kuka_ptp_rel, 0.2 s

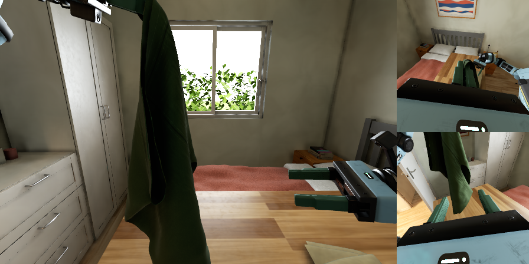R joints 80 62 -30 113 124 -50 139, 510 -198 357, 34 92 -19, 94 -32 11, 70. L joints 149 27 -65 53 137 -72 139, 554 87 678, 21 -95 -23, -97 -16 -20, 3. Torso joints 397. Base. Head 0 15. Camera 211 0 550, 97 0 -26, 0 -100 0

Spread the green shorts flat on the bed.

L: GRIP(0.3)
